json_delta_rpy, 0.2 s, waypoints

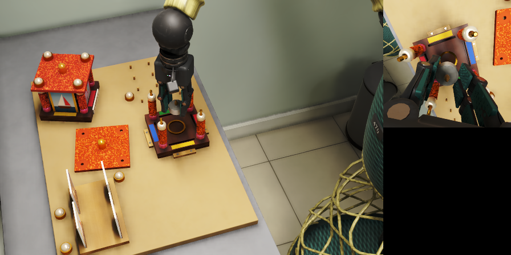R 632 -186 137, -1 1 -100, 91 -41 -1, 35. Camera 691 693 1077, -7 -64 -76, -99 11 0

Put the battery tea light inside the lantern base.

{"arm": {"position": {"x": 0.5, "y": -1.4, "z": -42.3}, "rotation": {"roll": -0.6, "pitch": -0.3, "yaw": 0.7}, "grip": 0.27}}
